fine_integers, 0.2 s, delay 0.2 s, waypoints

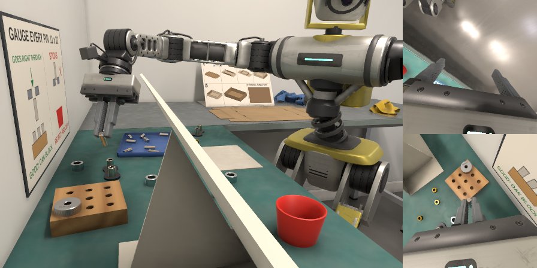R 617 -213 932, 42 32 -85, 60 -80 0, 10. L 303 463 960, 0 0 -100, 0 100 0, 110. Base. Camera 882 324 1096, -69 -67 -28, -70 71 3
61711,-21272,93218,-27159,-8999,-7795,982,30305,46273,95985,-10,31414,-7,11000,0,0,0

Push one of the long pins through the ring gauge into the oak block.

69916,-15324,92213,-25809,-5639,-13147,40,30301,46277,95993,-10,31413,-13,11000,-70,9,-4
